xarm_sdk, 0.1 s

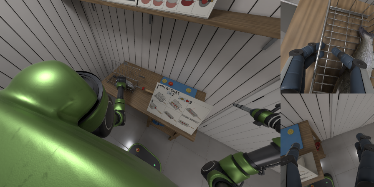R 626 -320 1242, 66 -11 -74, -17 -99 0, 126, tips 0 -75 146, 12 74 147, -12 74 147. L 482 667 937, -14 56 -82, 96 28 3, 15, tips 0 19 145, 12 -14 145, -12 -13 145. Base. Camera 92 44 1732, 46 35 -82, 60 -80 0
right.set_servo_cartesian([626.5, -319.9, 1241.9, -180.0, -42.0, -9.8])
right.set_gripper_position(850)
right.move_thumb(0.0, -74.9, 145.6)
right.move_index(11.5, 73.7, 146.7)
right.move_middle(-11.5, 73.7, 146.7)
left.set_servo_cartesian([482.1, 667.1, 936.6, 177.6, -35.0, 107.9])
left.set_gripper_position(102)
left.move_thumb(0.0, 18.8, 145.1)
left.move_index(11.5, -13.6, 144.9)
left.move_middle(-11.5, -13.5, 144.5)
base.move(0.0, 0.0, 0.0)

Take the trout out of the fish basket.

right.set_servo_cartesian([626.0, -319.7, 1242.1, -180.0, -42.0, -9.8])
right.move_thumb(0.0, -74.8, 145.6)
right.move_index(11.5, 73.6, 146.8)
right.move_middle(-11.5, 73.6, 146.8)
left.set_servo_cartesian([478.9, 667.2, 935.3, 177.7, -35.1, 108.2])
left.set_gripper_position(227)
left.move_thumb(0.0, 24.9, 145.1)
left.move_index(11.5, -29.8, 146.9)
left.move_middle(-11.5, -30.5, 147.0)
base.move(-0.1, 0.0, 0.0)
